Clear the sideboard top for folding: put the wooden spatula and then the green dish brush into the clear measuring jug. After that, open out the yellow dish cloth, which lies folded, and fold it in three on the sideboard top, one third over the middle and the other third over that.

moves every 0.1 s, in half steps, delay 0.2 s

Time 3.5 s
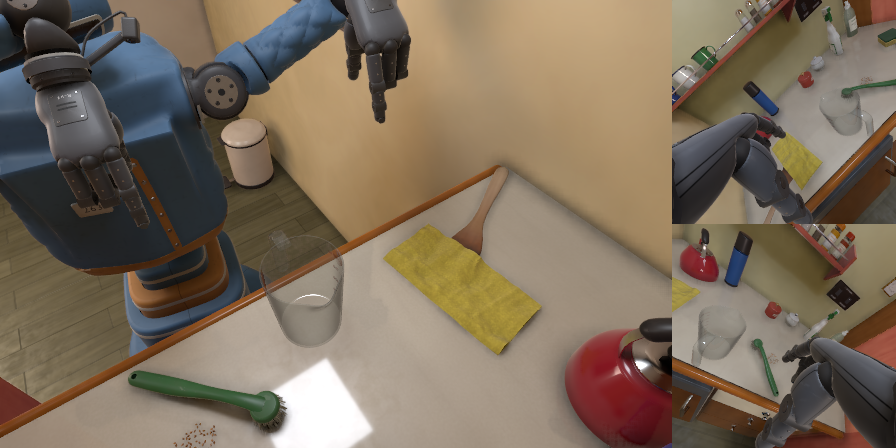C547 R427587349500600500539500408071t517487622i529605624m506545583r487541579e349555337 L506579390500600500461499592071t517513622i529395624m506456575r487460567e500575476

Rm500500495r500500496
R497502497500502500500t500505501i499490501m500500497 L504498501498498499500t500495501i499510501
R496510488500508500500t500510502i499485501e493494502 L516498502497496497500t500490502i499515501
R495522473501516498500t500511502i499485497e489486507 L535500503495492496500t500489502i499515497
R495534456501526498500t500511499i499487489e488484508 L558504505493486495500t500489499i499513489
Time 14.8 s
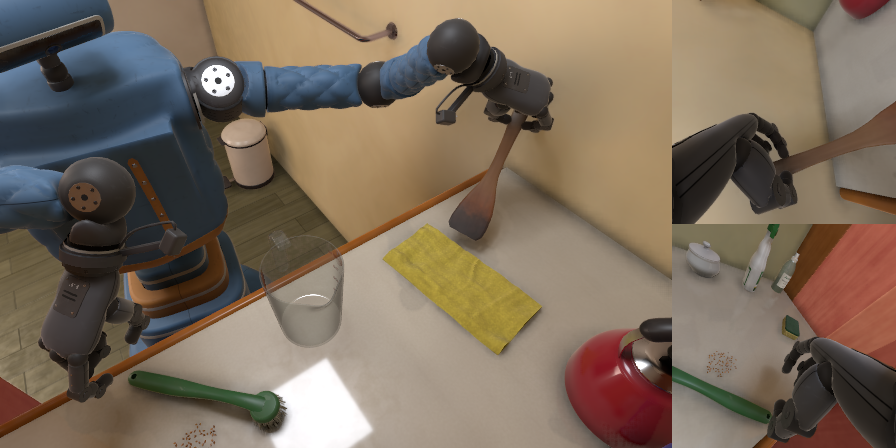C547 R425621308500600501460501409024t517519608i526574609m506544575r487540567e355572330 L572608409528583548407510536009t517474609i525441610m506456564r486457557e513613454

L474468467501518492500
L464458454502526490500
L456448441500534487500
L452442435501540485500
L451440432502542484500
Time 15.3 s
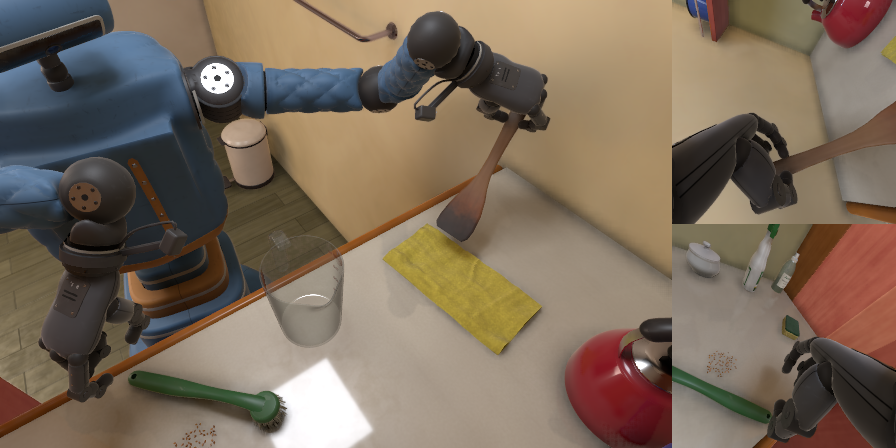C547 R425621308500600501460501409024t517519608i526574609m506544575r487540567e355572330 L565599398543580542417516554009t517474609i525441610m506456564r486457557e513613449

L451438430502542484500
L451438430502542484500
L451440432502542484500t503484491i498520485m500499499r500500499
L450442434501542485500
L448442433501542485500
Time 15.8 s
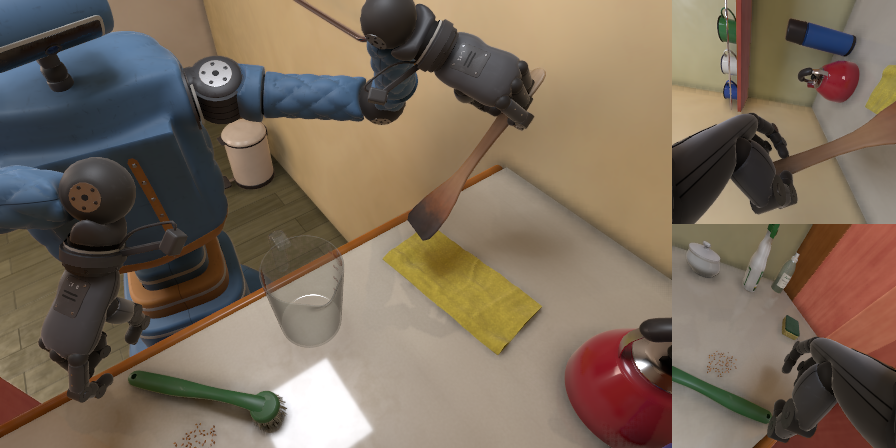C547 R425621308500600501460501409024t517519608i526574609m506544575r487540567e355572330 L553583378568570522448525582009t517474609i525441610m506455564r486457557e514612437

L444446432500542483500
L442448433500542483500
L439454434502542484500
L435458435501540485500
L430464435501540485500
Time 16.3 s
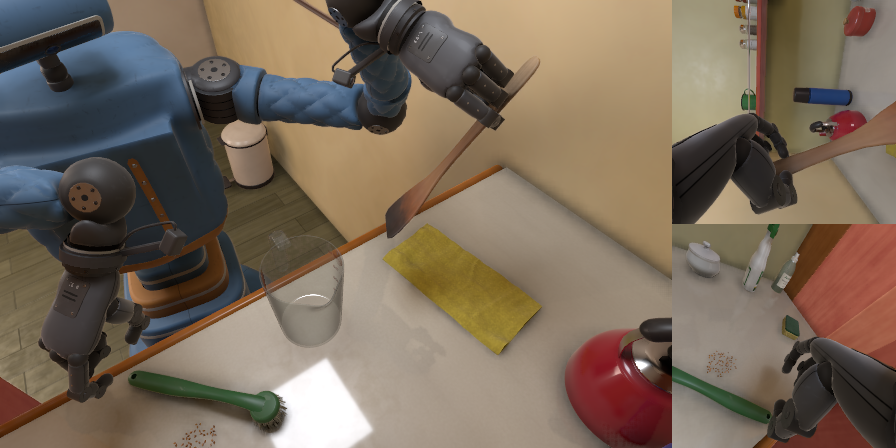C547 R425621308500600500460501409024t517519608i526574609m506544575r487540567e356572330 L539569358580559493488529595010t517474609i525441610m506455564r486457556e512608425

L425466438501540485500
L423472439501538485500
L422476441501538485500
L419482444501536485500
L415486447500536487500
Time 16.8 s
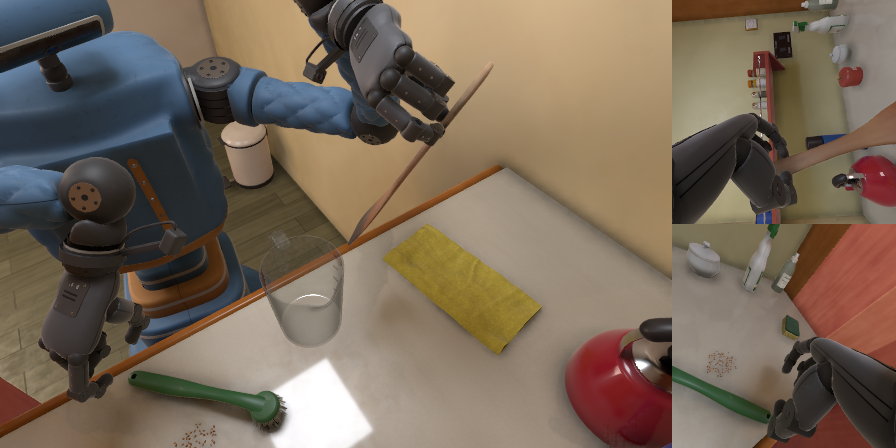C547 R425621308500600501460501409024t517519608i526574609m506544575r487540567e356572330 L520561340580548464526526593010t517474609i525441610m506455564r486457556e509606413

L413492446500534487500
L415494449500534487500
L421496455500530487500
L431496461502526490500
L447496471501520492500
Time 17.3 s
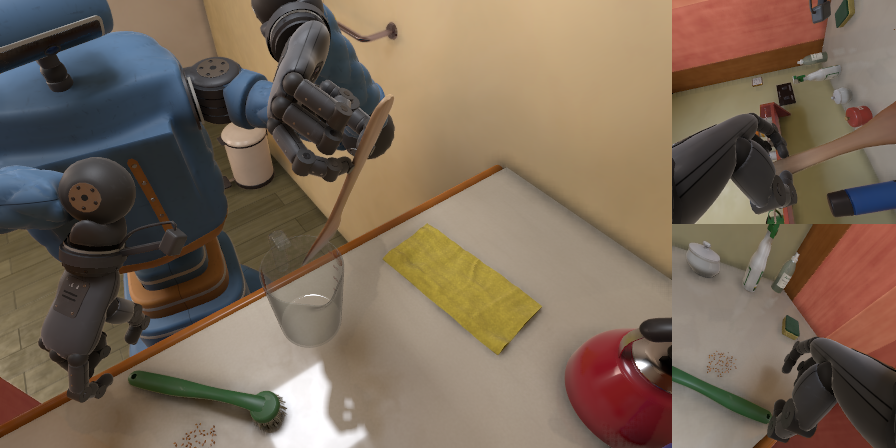C547 R425621308500600501460501409024t517519608i526574609m506544575r487540567e356572330 L497559325570539441556520580010t517474609i525441610m506455564r486457556e504606403

L465496480500514496500
L482496491
L492498499
hold
hold
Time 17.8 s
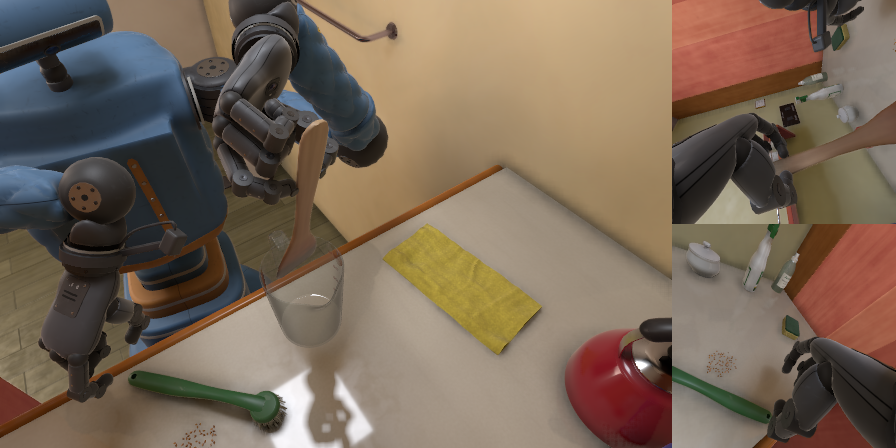C547 R425621308500600501460501409024t517519608i526574609m506544575r487540567e356572330 L489559320565537434565517574010t517474609i525441610m506455564r486457556e502605399

L499512502
L499528502502500501500
L500544500
L500554500503500499500
L499560502504500500500
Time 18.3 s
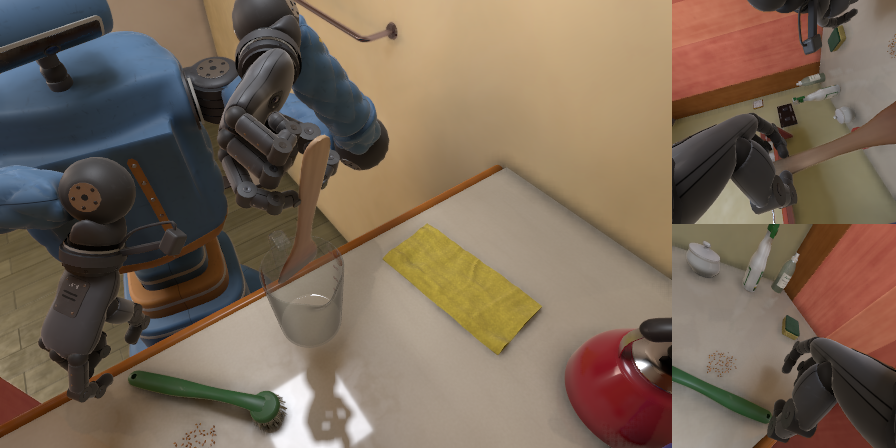C547 R425621308500600501460501409024t517519608i526574609m506544575r487540567e356572330 L489565320565538434565517574010t517474609i525441610m506455564r486457556e503610401

L499558502
L500558500504500501500
L500556500
L499552502
L497546501502500501500
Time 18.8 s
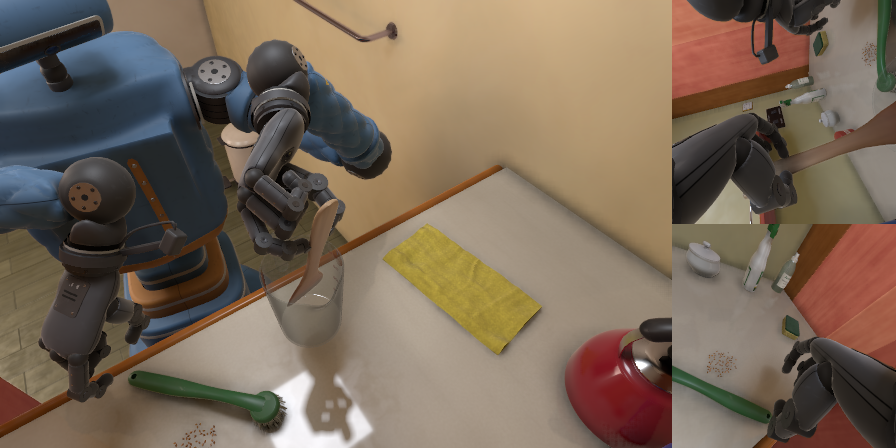C547 R425621308500600501460501409024t517519608i526574609m506544575r487540567e356572330 L490582319565540435565515574010t517474609i525441610m506455564r486457556e505621408

L497542501
L497538501502500501500
L497534503
L497530501
L497528501502500501500
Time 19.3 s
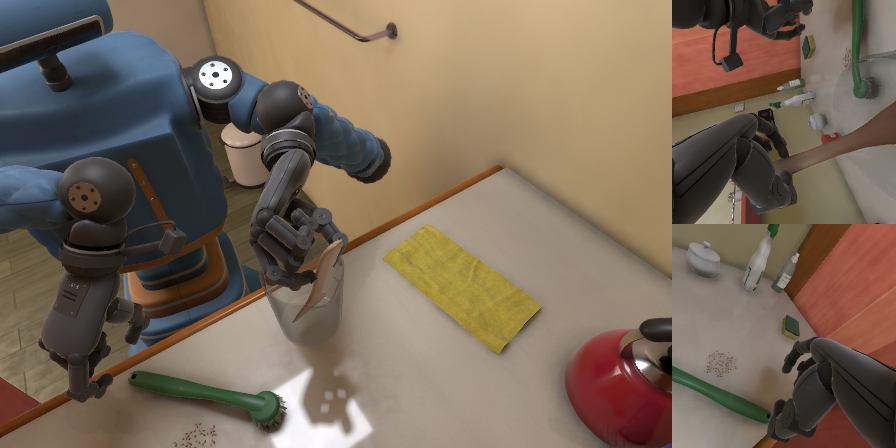C547 R425621308500600501460501409024t517519608i526574609m506544575r487540567e356572330 L490594320564541436565515574010t517474609i525441610m506455564r486457556e505628413

L497522503
L495514502
L496508500
hold
Lt505484491i499520486
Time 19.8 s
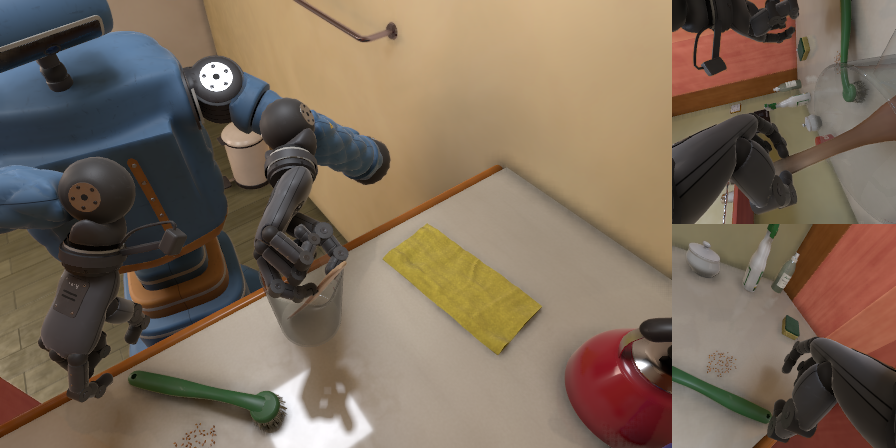C547 R425621308500600501460501409024t517519608i526574609m506544575r487540567e356572330 L490599320564542436565515575009t517474609i525441610m506455564r486457556e505631415

hold
hold
hold
hold
hold
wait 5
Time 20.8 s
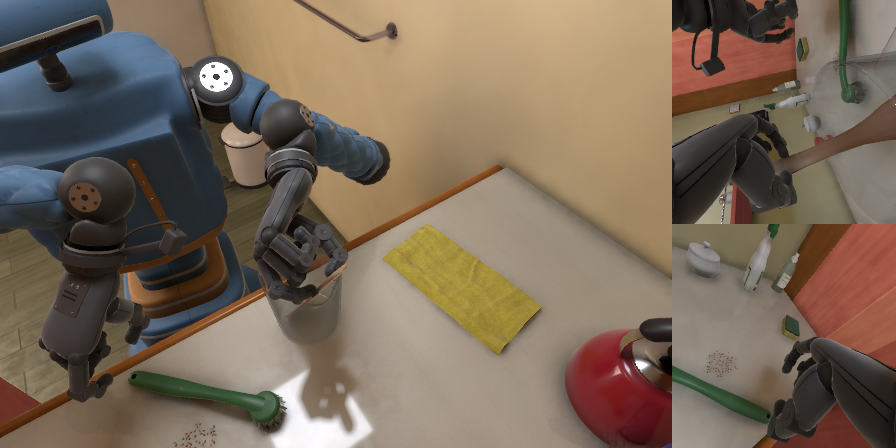C547 R425621308500600501460501409024t517519608i526574609m506544575r487540567e356572330 L490600320564542436565514575010t517474609i525441610m506455564r486457556e505631415

Lt504488494i499515491
Lt501496499i500505498
Lt500501500i500499500
Lt500502500
Lt500503500i500498500
Lt500503500i500497500
Lt500505499i501491499m500501503r500501502
Lt500509499i501486499m500500506r500502506
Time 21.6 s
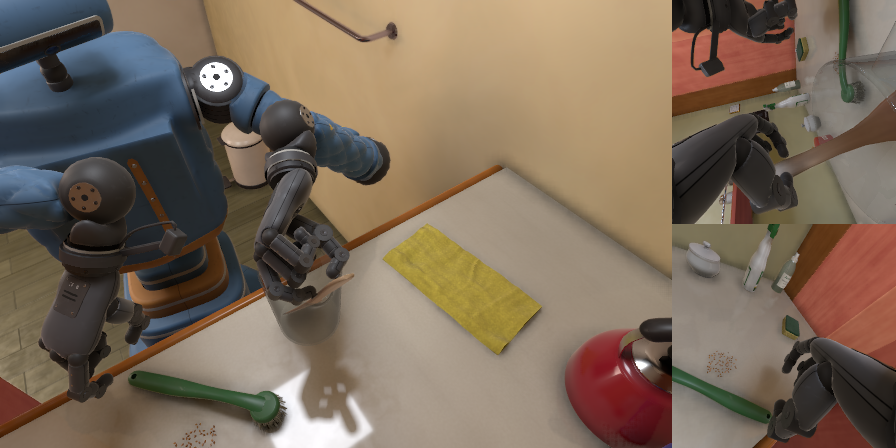C547 R425621308500600501460501409024t517519608i526574609m506544575r487540567e356572330 L490600320564542436565514575014t516477610i525439610m506455564r486457556e505631415

Lt500509501i501487499m500500506r500503507
Lt501505499m500500506r500501506
Lt501500499m500501505r500500504
Lt501498499m500501504r500500503
Lt500498499
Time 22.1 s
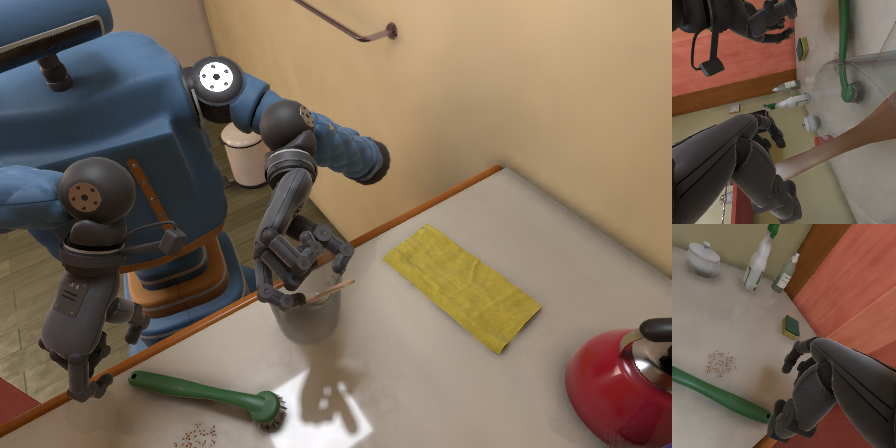C547 R425621308500600501460501409024t517519608i526574609m506544575r487540567e356572330 L490600320564542436565514575030t517486608i527424609m506456572r487460565e505631416

hold
Lm500500501
hold
L496494505
L489486511
L478476519
L465464532
L463456542499498502500
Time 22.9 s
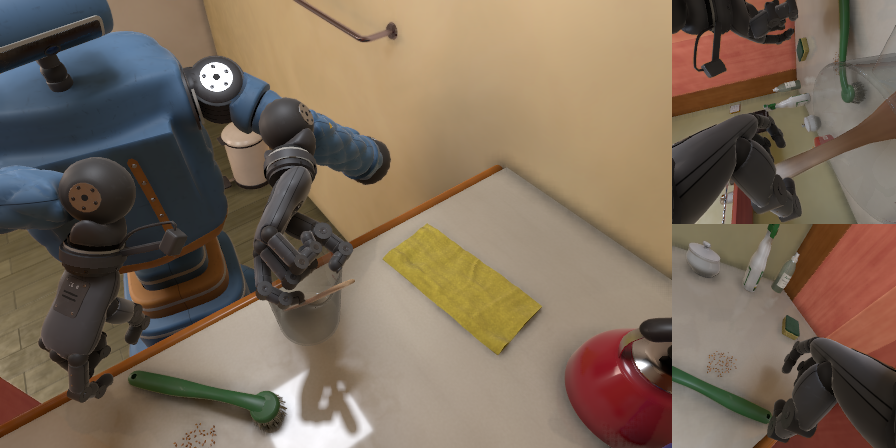C547 R425621308500600501460501409024t517519608i526574609m506544575r487540567e356572330 L489598321564542436565514575028t517484607i527424609m506456575r487460566e506630415

L478460552500488511500
L503474555501478520500
L532496546501470526500
L552512537499466532500
L561522531500464534500
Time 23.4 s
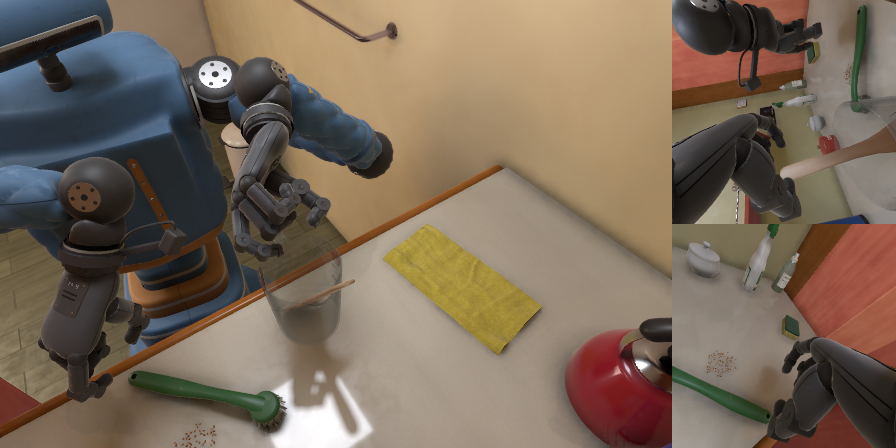C547 R424621308500600501460501409024t517519608i526574609m506544575r487540567e356572330 L486590333566549443555520581028t517484607i527423609m506456575r487460566e507625415

L563522530501464532500
L563522530501464532500
L563522530501462532500
L562524528499462532500
L563526526499464532500
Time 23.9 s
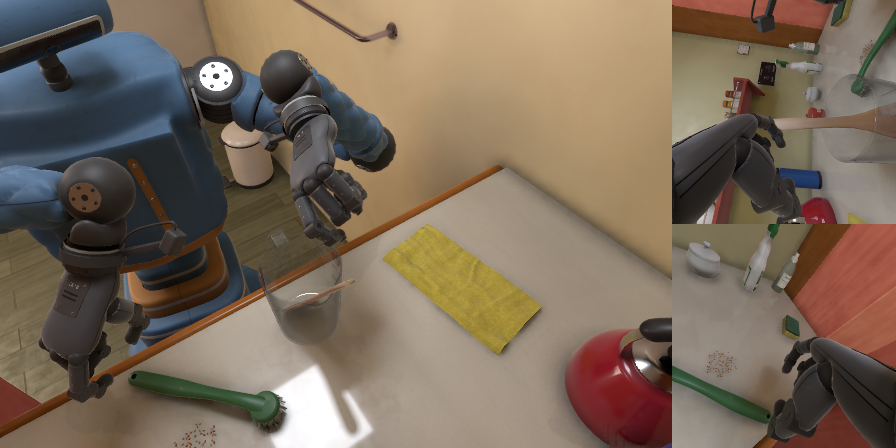C547 R425621308500600501460501409024t517519608i526574609m506544575r487540567e356572330 L503598343563570465516532593028t517484607i527423609m506456575r487460566e508627422

L561528525501464532500
L560528523501464532500
L558532517501464532500
L556534515499464532500
L553538513499464532500
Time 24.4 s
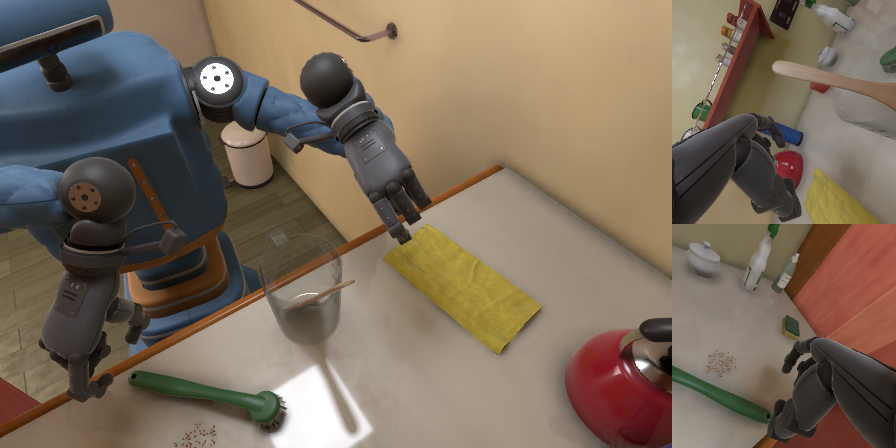C547 R425621308500600501460501409024t517519608i526574609m506544575r487540567e356572330 L520607349547587485474530592028t517484607i527423609m506456575r487460566e509630426

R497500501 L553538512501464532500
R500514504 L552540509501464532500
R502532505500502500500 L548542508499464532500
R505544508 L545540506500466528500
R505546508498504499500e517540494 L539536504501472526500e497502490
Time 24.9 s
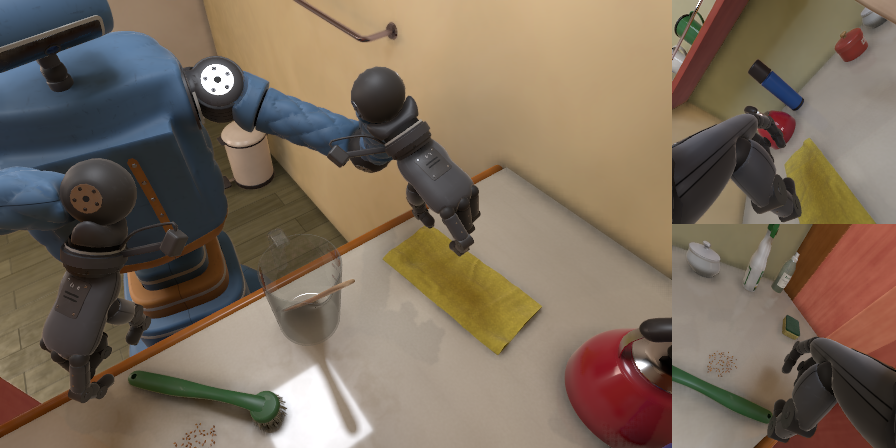C547 R425624309500600501460501409024t517519608i526574609m506544575r487540567e356574329 L535619353520598496437516576028t517484607i527423609m506456575r487460566e507632425

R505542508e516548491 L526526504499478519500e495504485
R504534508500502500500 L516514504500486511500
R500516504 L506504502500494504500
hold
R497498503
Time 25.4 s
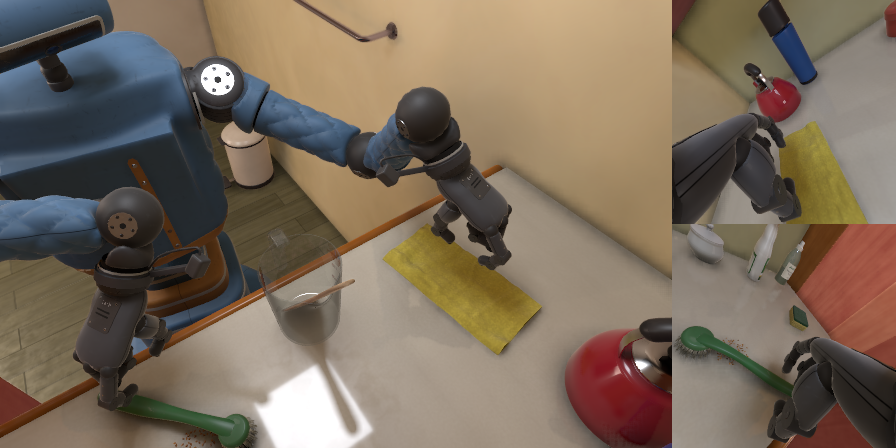C547 R427635310500600500457500410024t517519608i526574609m506544575r487540567e359581328 L543627353502600499421502561028t517484607i527423609m506456575r487460566e507633422

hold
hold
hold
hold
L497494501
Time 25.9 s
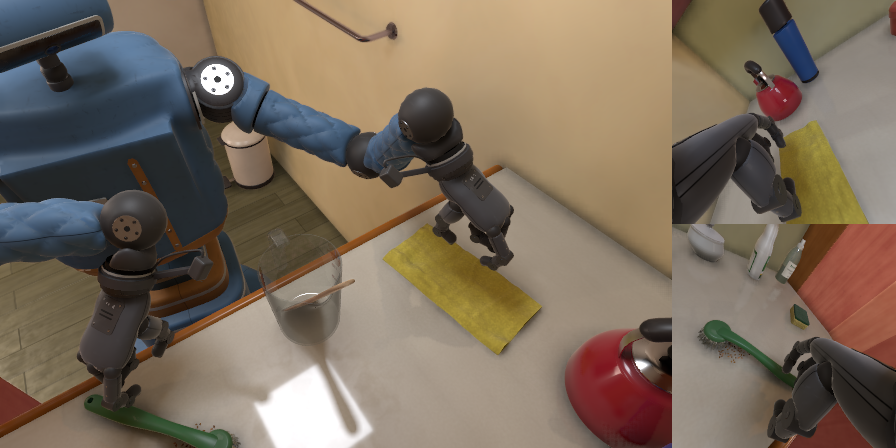C547 R427635310500600500457500410024t517519608i526574609m506544575r487540567e359582328 L543627353502600499421502561028t517484607i527423609m506456575r487460566e507633422

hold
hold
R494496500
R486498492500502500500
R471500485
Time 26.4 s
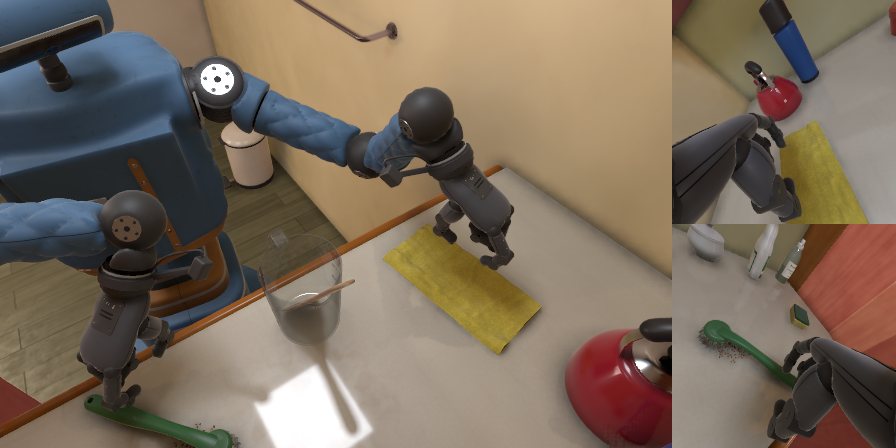C547 R427635310500600500457500410024t517519608i526574609m506544575r487540567e359581328 L543627353502600499421502561028t517484607i527423609m506456575r487460566e507633422

R457500477500504500500e467488485
R447502471e459480485
R449512472500504500500 L497496501
R459526478499504502500
R476536489
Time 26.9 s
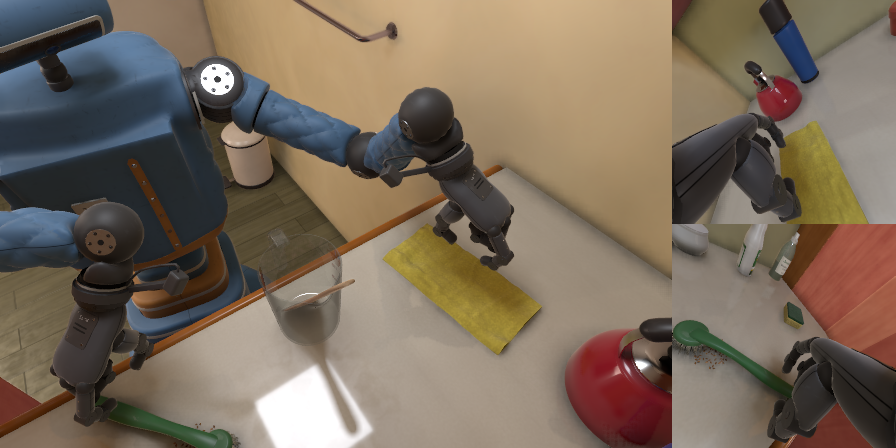C547 R418636305500600500455500411024t517519608i526574609m506544575r487540567e350579324 L543627353502600499421502561028t517484607i527423609m506456575r487460566e507633422

R492538499
R497532501
R497526501
R497522501
R497518501
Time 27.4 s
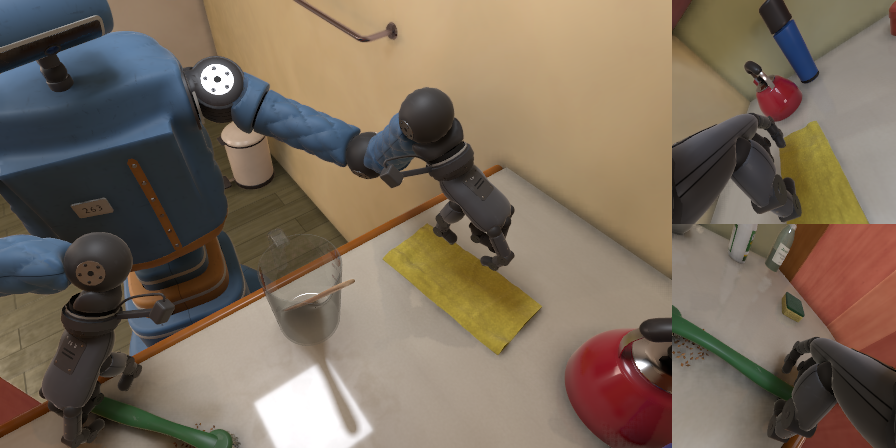C547 R414646302499600500454499411024t517519608i526574609m506544575r487540567e349583321 L543627353502600499421502561028t517484607i527423609m506456575r487460566e507633422

R497510501
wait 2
Rt500502500i500498500
R497500501t500504500i500495500
R497498501t500504500
Rt500504500i500496500
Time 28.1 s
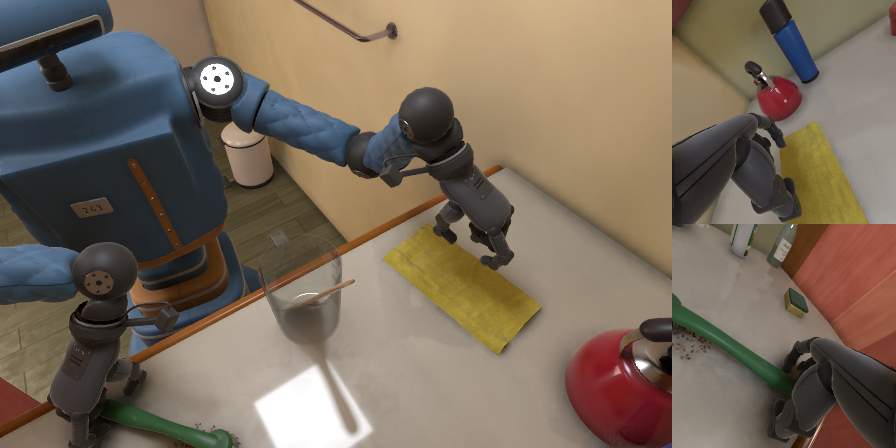C547 R414649302500600499454499411022t517520607i526573609m506544575r487540567e349585321 L543627353502600499421502561028t517484607i527423609m506456575r487460566e507633422

Ri500496500
Ri500496500
Rt500502500i500496500
Rt500503500i500496500
Rt500504500i500496500
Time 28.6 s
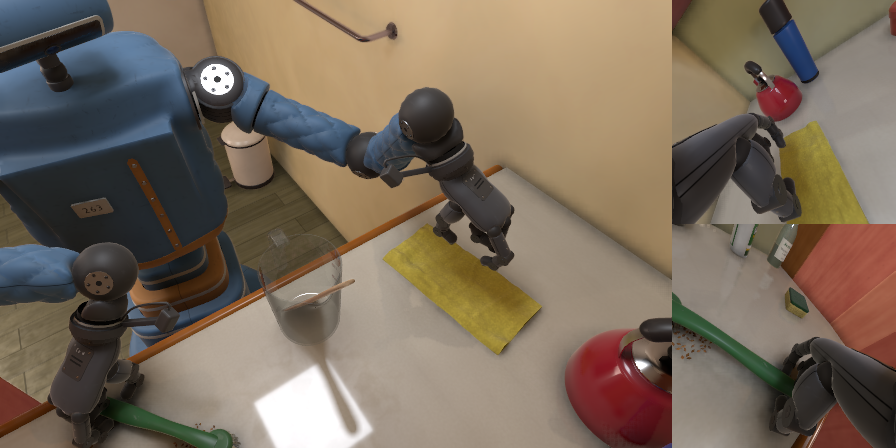C547 R414649302499600500454499411014t517524607i526566608m506544575r487540567e349585321 L543627353502600499421502561028t517484607i527423609m506456575r487460566e507633422

Rt500501500i500500501
R497490501t501505498i500495497m500500498r500500498
R497480501t501512495i499488493m500499497r500500497
R497464501501496503500t502517493i499483490m500500497r500500497
R499450502502490507500i499485492m500500497r500500497
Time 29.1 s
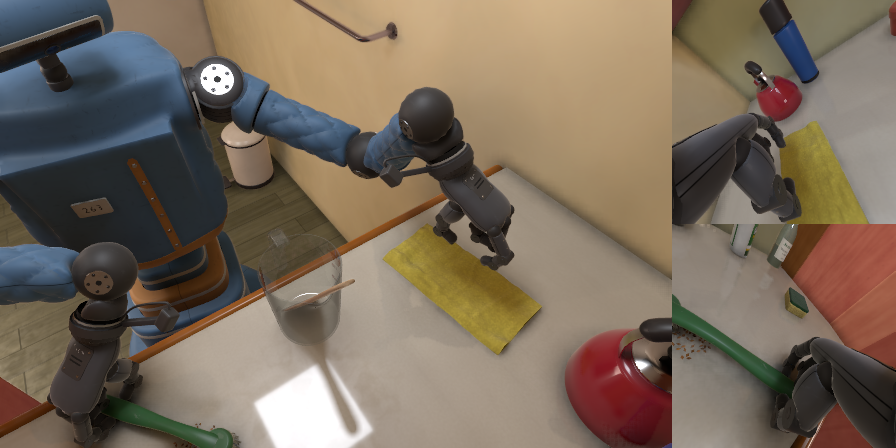C547 R414648302499600500454499411009t518527607i525563608m506544574r487540566e349584321 L543627353502600499421502561028t517484607i527423609m506456575r487460566e507633422

R499436502503484514500t504518493i499484491m500500497r500500497
R499428502504478518500i499484492m500500497r500500497
R501418503504474518500m500500497r500500497e507448526
R501412503502472518500m500500497r500500497e510442531
R499410502500472517500e506448530
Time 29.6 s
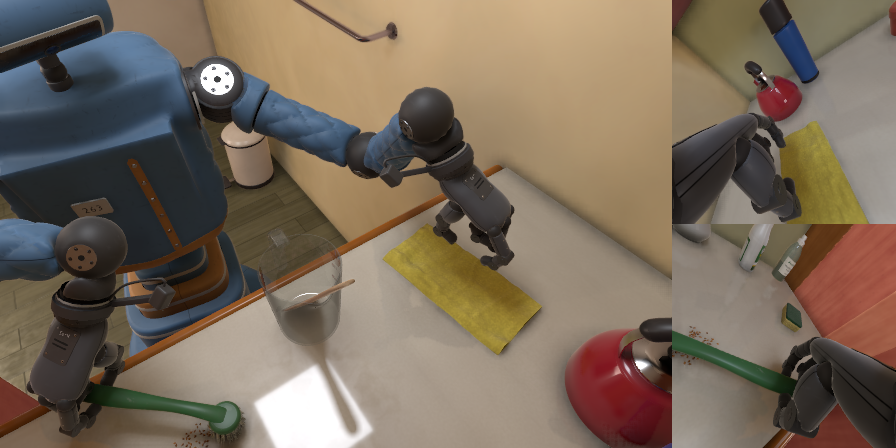C547 R414633302488599502467497406007t516529607i525562608m506544569r487540561e350574326 L543627353502600499421502561028t517484607i527423609m506456575r487460566e507633422

R499418502500474517500i499483490m500500497r500501498
R499438502500480513500
R499460502500486506500
R497478501501494503500m500501498r500501499
hold
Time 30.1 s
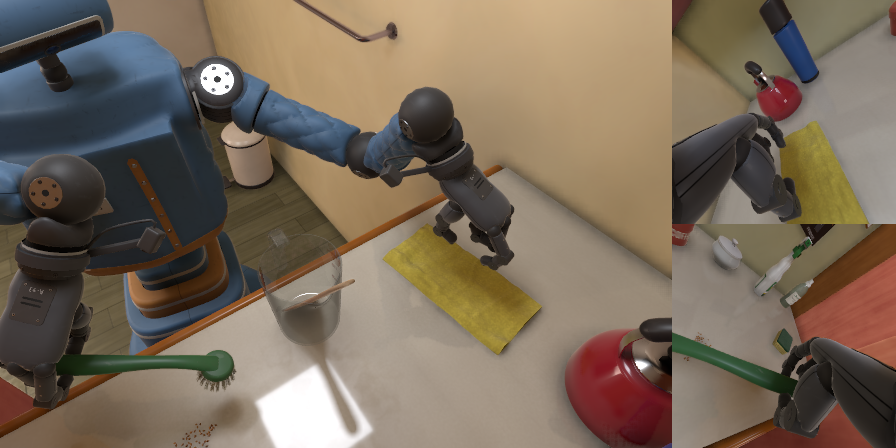C547 R414613303473596498489495401007t516529607i525562608m506544565r487541558e350564332 L543627353502600499421502561028t517484607i527423609m506456575r487460566e507633422

hold
hold
R504488501496494500500
R513476505490488503500
R527462508484480503500
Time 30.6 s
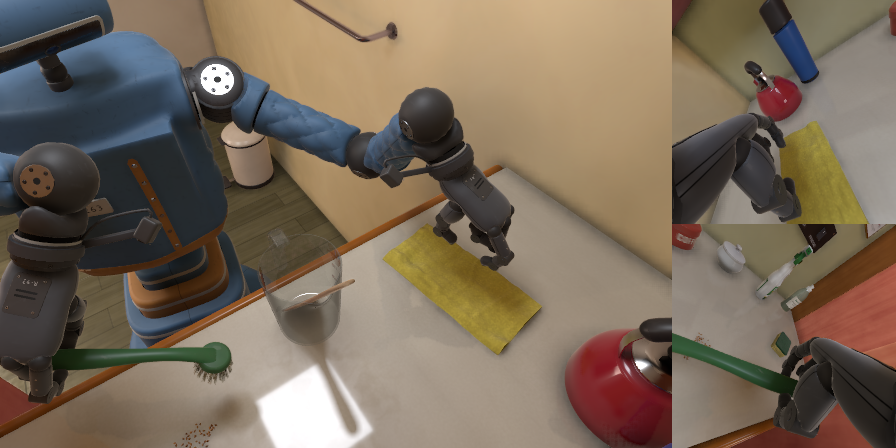C547 R414611302472596497491495401008t516529607i525562608m506545563r487542557e350563332 L543627353502600499421502561028t517484607i527423609m506456575r487460566e507633422

R537450510477470504500e518496513
R543440512474464507500e521506508
R547438511471462508500e519502511
R547436511469460508500
R546436513469458508500e511486517
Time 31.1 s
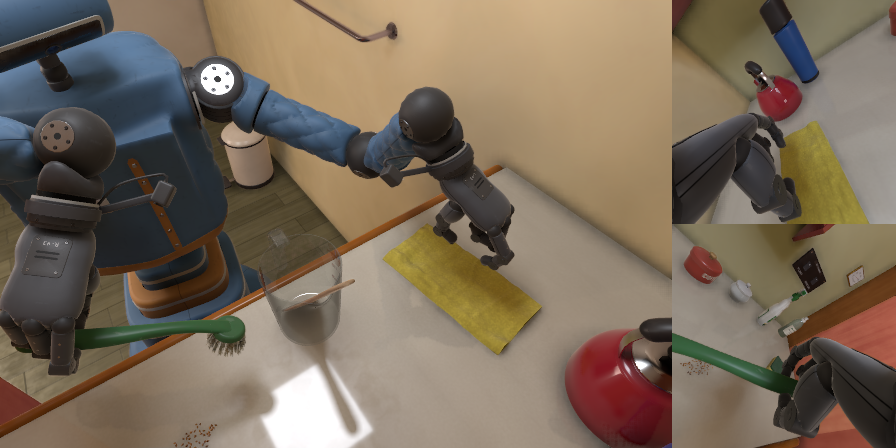C547 R424599304471592472517477404008t515529607i525562608m506545563r487542557e355561336 L543627353502600499421502561028t517484607i527423609m506456575r487460566e507633422

R546438515469458508500e507494509
R548442516470460506500e507500505
R548446520470460506500e508504501
R548448525469460508500e504502501
R551452528469458508500e502496505
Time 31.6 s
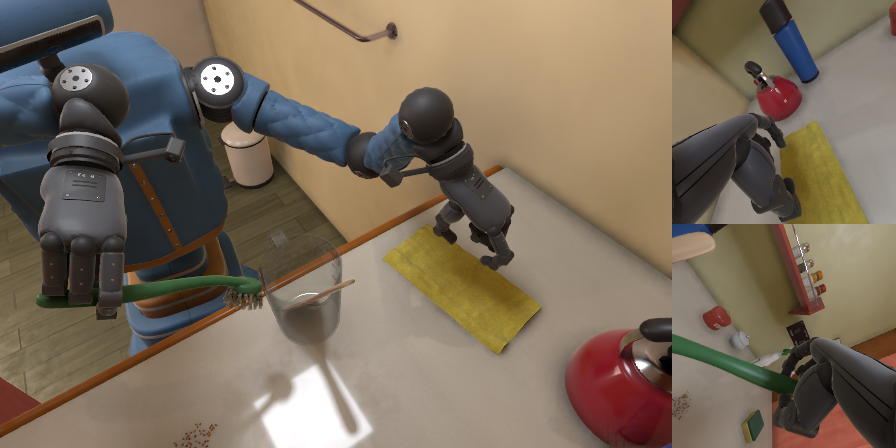C547 R438582306481577438553455428008t515529607i525562608m506545563r487542557e356558339 L543627353502600499421502561028t517484607i527423609m506456575r487460566e507633422

R552456532469458508500
R552462537469460508500
R554464539471460508500
R556468545471458508500
R554472548472460507500
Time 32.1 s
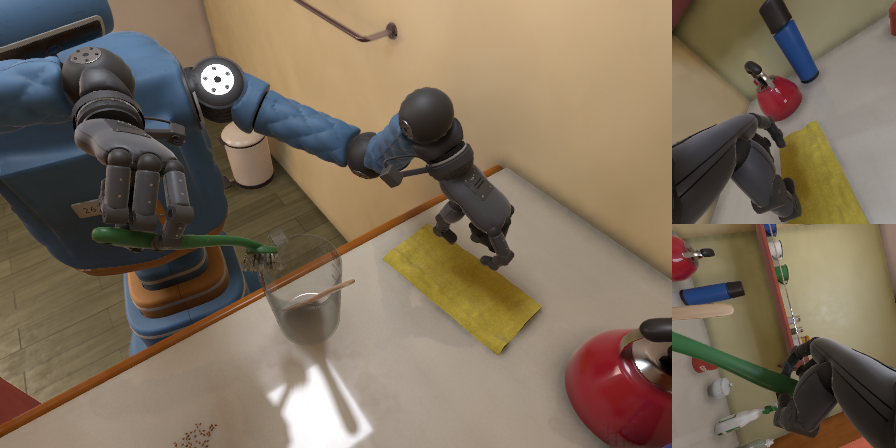C547 R454570313504554416578446468008t515529607i525562608m506545563r487542557e357556342 L543627353502600499421502561028t517484607i527423609m506456575r487460566e507633422

R551480547473464505500t507517492r500501499
R545484545476468506500
R532490535483474504500
R519492522489484502500
R507494509496492500500
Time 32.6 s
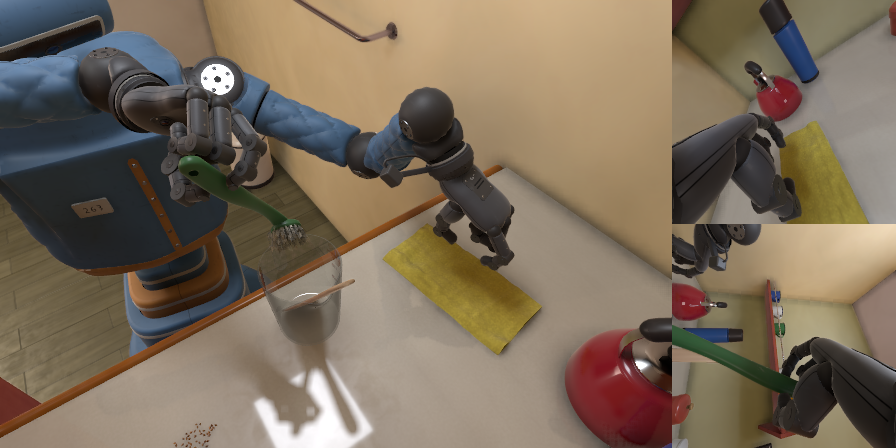C547 R470564325530534411586449509008t517529607i525562608m506545563r486543556e359555344 L543627353502600499421502561028t517484607i527423609m506456575r487460566e507633422

hold
hold
hold
R497510503498500499500
R497526503496500500500e509522486
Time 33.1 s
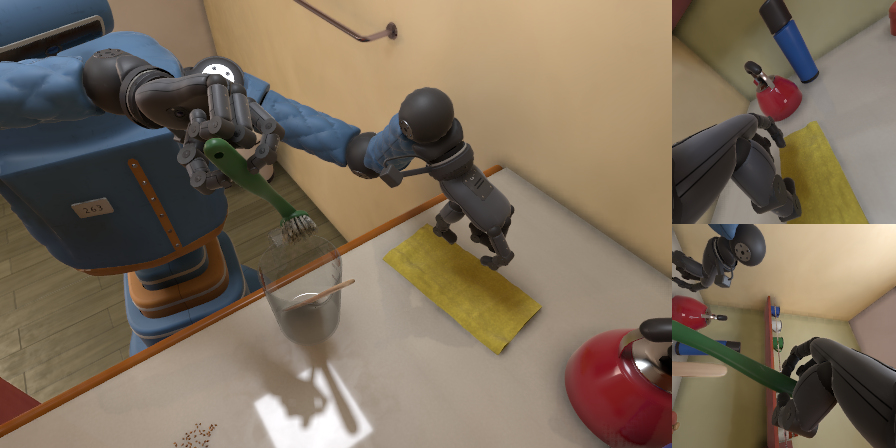C547 R472564327534532412585450515008t517529607i525562608m506545563r486543556e359555344 L543627353502600499421502561028t517484607i527423609m506456575r487460566e507633422

R499544504493500502500e515540476
R499552504493500502500e518544475
R498558506493502502500e519544479
R497556507493502502500e519552477
R500558506493500502500e518548481
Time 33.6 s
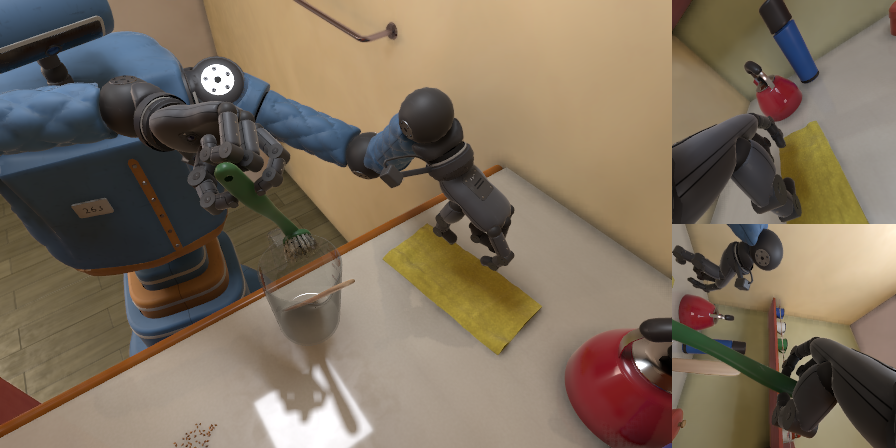C547 R473574327534527410586452518008t517529607i525562608m506545563r486543556e362564339 L543627353502600499421502561028t517484607i527423609m506456575r487460566e507633422

R499554504493500502500e517530494
R498550506493500502500e514506508
R498544506e514490518
R499538504497502501500e515486523
R499534504e515488523
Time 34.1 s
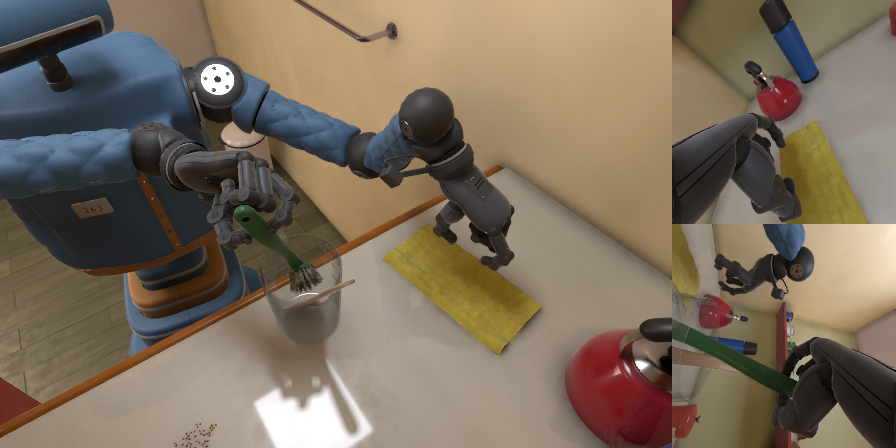C547 R473589328533522408587454520008t517529607i525562608m506545563r486543556e365569339 L543627353502600499421502561028t517484607i527423609m506456575r487460566e507633422

R499530504e513494518
R499524504500500500500e510498512
R497512501e506500507
hold
hold
